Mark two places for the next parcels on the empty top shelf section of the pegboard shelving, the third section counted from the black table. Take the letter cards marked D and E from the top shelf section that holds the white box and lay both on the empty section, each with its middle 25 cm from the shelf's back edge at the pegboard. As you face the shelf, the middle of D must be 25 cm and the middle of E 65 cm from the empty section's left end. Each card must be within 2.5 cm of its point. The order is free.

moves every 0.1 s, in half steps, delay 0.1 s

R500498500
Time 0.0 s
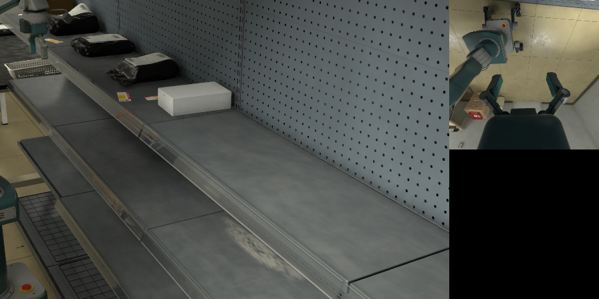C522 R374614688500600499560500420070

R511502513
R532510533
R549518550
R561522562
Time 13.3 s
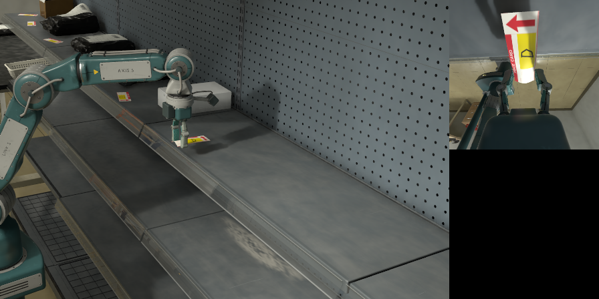C522 R477651630500600500551500414036

R538520522
R514524509
R500520500
R497514499
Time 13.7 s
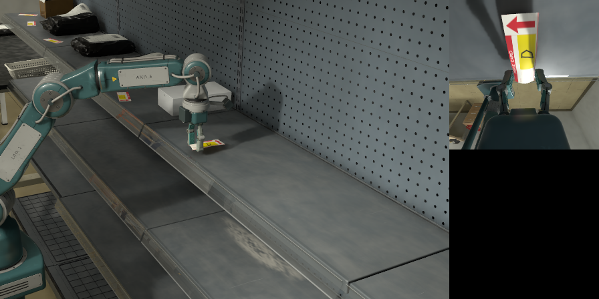C522 R487656636500600500551500414036

hold
R497500499
hold
hold
R496496500500500500516
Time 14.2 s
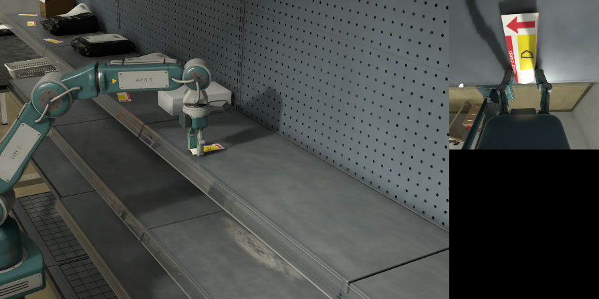C522 R487659636500600500551500414036

hold
hold
hold
R497492499
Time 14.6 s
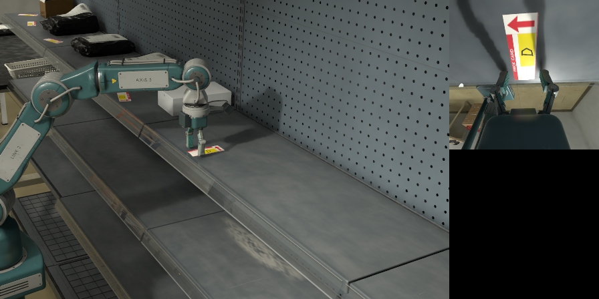C522 R487659636500600500551500414052

R497478499
R496460501
R488450513500496500500
R477452530500492500500
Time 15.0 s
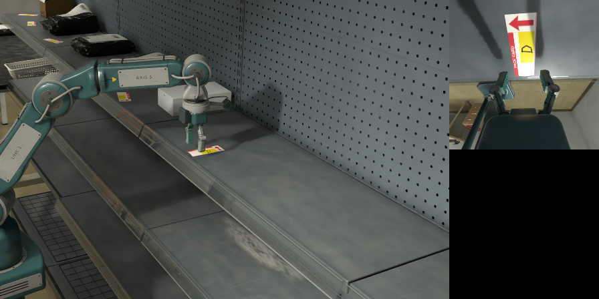C522 R487656636500600500551500414052

R463468555499482498500
R450484575500474500500
R442492584500472500500
R441492587500472500500
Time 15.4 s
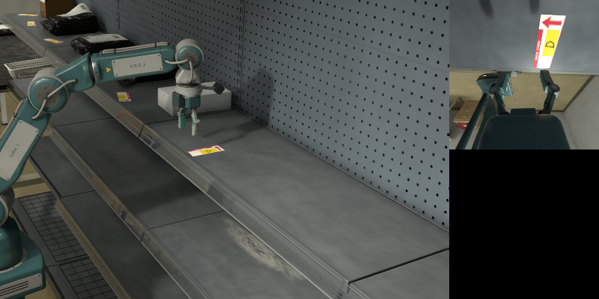C522 R480648647500600500561500421052

R443492586500472500500
R442494584502472499500
R442494584502472499500
R442492584501472502500
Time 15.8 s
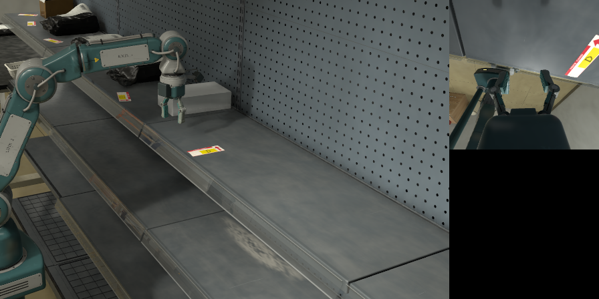C522 R469648666500600499576499435052

R444494584501470502500
R444494584500470500500
R444494584502472499500
R442494584503472501500
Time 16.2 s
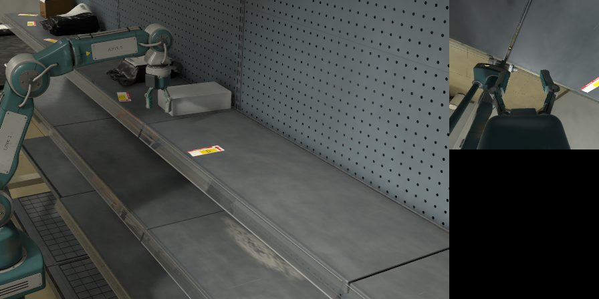C522 R459647682500600499587500451052

R444494584501472502500
R444494584500472500500
R444494584502472499500
R444494584502472499500
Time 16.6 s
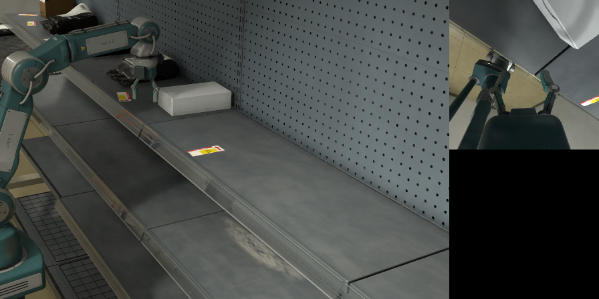C522 R446646703500600499596500473052

R444494584501472502500
R444494582501472502500
R445494581500472500500
R445494581502472499500
